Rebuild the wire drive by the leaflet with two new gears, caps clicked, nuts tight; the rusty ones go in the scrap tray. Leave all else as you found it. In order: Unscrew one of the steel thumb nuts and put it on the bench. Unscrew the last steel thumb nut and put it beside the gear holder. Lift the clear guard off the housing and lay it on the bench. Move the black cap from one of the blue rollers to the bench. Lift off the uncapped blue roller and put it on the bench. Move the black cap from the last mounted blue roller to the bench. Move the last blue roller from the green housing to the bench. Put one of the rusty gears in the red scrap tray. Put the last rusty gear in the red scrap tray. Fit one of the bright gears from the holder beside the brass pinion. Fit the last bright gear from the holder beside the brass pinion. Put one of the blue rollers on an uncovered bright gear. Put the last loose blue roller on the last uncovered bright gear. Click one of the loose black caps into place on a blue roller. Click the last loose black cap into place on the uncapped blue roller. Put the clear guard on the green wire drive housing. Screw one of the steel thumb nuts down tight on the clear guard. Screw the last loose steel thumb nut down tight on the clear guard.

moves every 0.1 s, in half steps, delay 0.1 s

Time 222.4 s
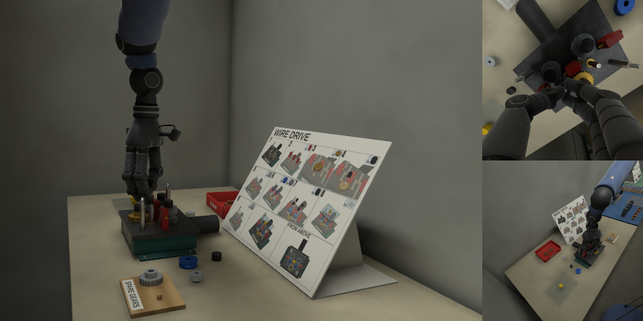C508 R445553485499600498469498405000t500493674i515512679m485510679e477418396

R496526497t500503499
R495526496
Ri500492497m500494497
Ri500494497m500496498
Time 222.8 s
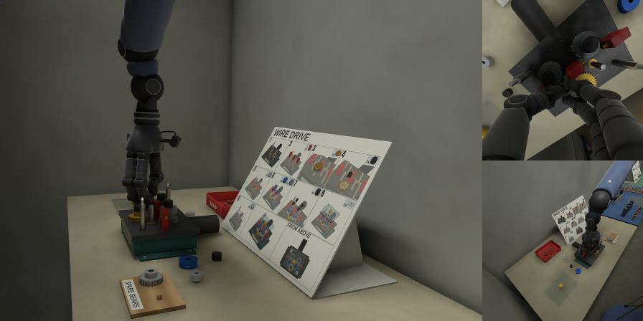C508 R445557485499600497469497405000t500490676i515512679m485509678e478419397

Ri500493497m500495498
Rt500505499i500495498m500496499
R496500497t500502499i500498499m500499499
R495494496t500499500i500501500m500501500
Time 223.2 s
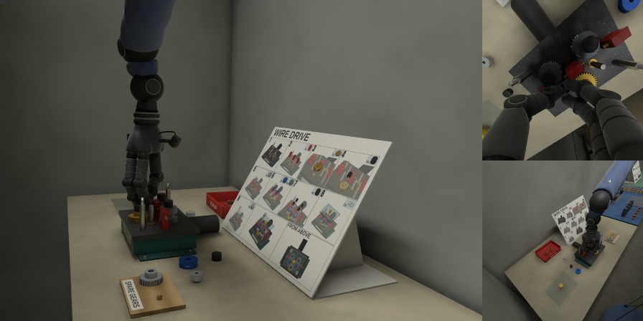C508 R445557485499600498469497405000t500489676i515512679m485509678e478419397

R495484496t500498500i500502500m500503500
R496470497t500498499i500504500m500505500
R497456499500502500500t500499499i500504500m500504500
R499450494500506500500t500498499i500504500m500504500
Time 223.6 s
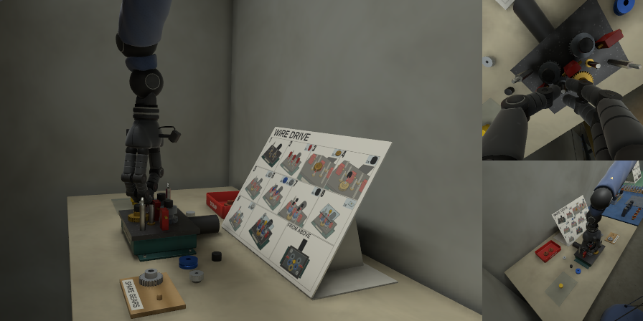C508 R445551484499600498468497405005t500486676i515515679m485513678e476416394

R507446474500514500500t500495500i500505500m500506500e482472449
R511444449500522500500
R519454424500528500500t500497501i500502500
R524470408499530498500t500498501
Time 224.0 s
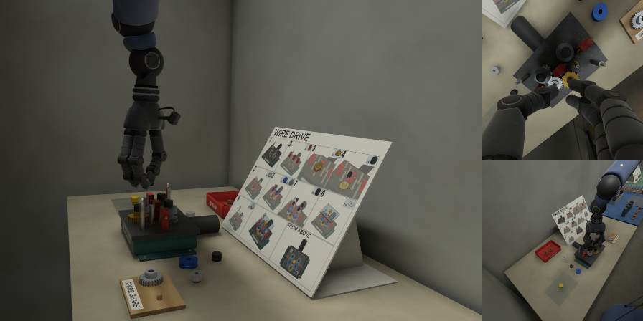C508 R447541474499600499455498411015t500481676i515519679m485518678e472412378

R524484401499530498500e481516379
R524494401499530498500e477520381
R524502401500530500500e476532382
R524508401499532498500e476540382
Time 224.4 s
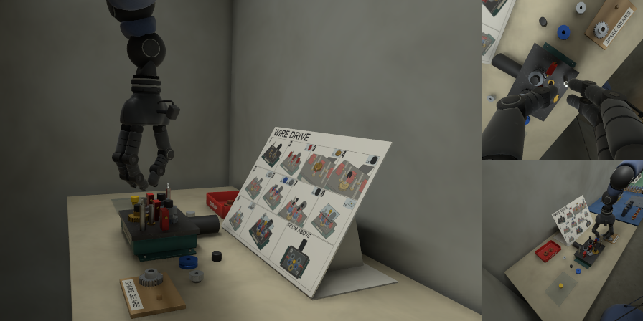C508 R453539453499600500436499423016t500480677i515519679m485518678e467416352

R525516403499532498500e476550386
R524522404497530499500e474554391
R523532406497530499500e474562396
R523542411499530498500e472568404
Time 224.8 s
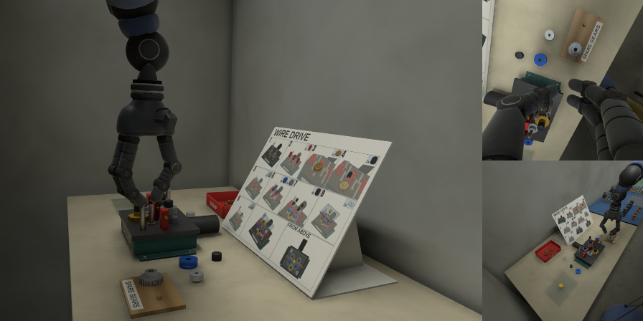C508 R458545432499600501421499439016t500480677i515519679m485518678e461427329

R520554422499530498500e476568420
R515562438499528498500
R509558461496522497500
R504546482496516497500
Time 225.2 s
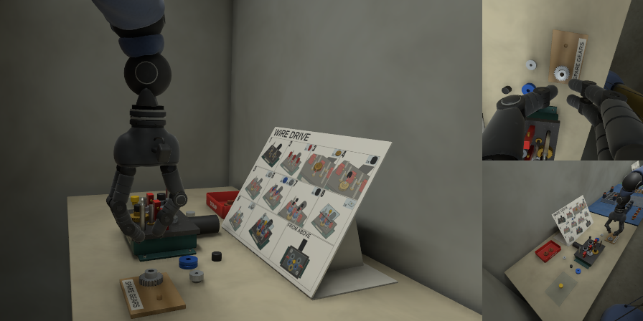C508 R462557418499600501410499456016t500480677i515519679m485518678e457440316

R500528496
R497512499
R496502502
R496500502502502499500
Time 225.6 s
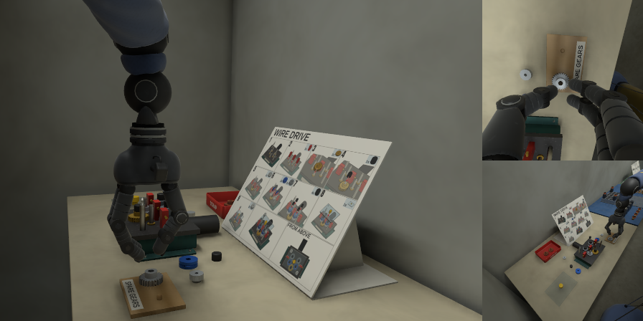C508 R462561417500600500409500459016t500480677i515519679m485518678e459442316

R498498501
R498498501500500500500
R498498501t500505500i500495500m500496501
R501506502i500494500m500496501
